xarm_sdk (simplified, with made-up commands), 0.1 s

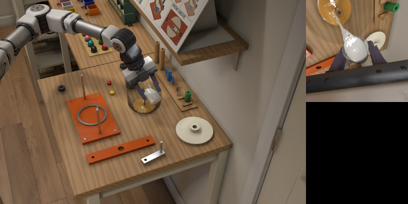R 772 -73 122, 34 -26 -91, 94 3 34, 50. Base. Camera 347 -1037 1028, 30 68 -67, 92 -40 2
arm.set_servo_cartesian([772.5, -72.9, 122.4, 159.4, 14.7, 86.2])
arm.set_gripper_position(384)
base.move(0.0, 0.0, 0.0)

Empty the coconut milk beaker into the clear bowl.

arm.set_servo_cartesian([771.8, -72.3, 121.0, 159.9, 22.1, 87.4])
arm.set_gripper_position(311)
base.move(-0.1, 0.0, 0.0)
